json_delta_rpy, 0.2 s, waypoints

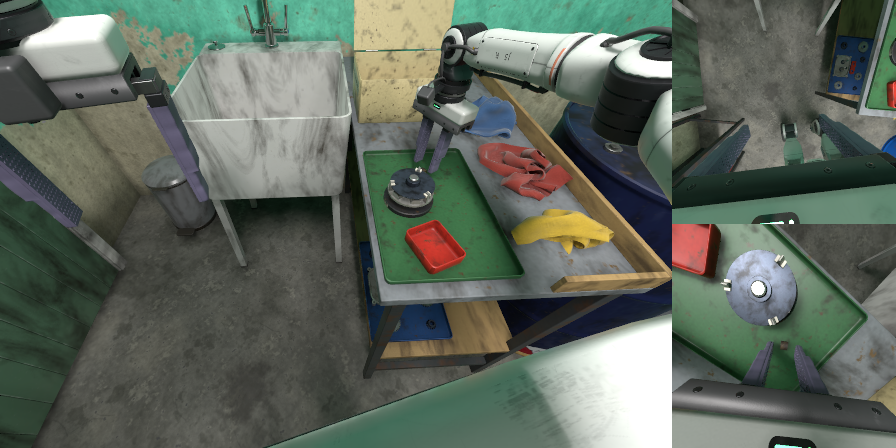R 614 -392 46, 1 1 -100, 96 29 1, 39. L 419 135 259, 0 0 -100, 0 -100 0, 128. Camera 143 -21 489, 60 -18 -78, -28 -96 0

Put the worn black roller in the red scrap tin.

{"right": {"position": {"x": 0.7, "y": -0.3, "z": -11.9}, "rotation": {"roll": 0.0, "pitch": 0.0, "yaw": -0.2}}}
